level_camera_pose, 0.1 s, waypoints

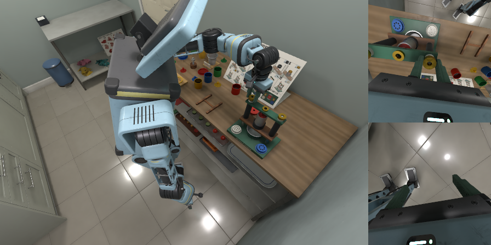R -68 1323 303, 0 100 0, 13 0 -99, 110. L 276 610 587, 0 100 0, -56 0 83, 30. Base. Camera 1716, -6 80 60, 100 8 0
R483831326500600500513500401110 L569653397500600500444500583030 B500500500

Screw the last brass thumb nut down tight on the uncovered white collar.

R483831326500600500514500401110 L569652397500600500467500594023
